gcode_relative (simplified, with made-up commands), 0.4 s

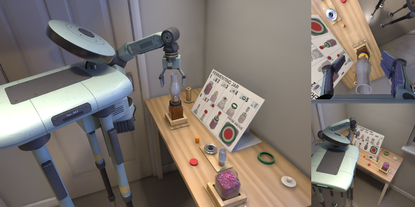R 527 -46 293, 0 1 -100, -63 77 0, 94. Base. Camera -134 -778 772, 51 69 -51, 77 -63 -9

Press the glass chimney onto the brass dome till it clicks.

G91 G1 X-21.1 Y-17.0 Z1.4 A0.0 B0.0 C0.0 S95.3
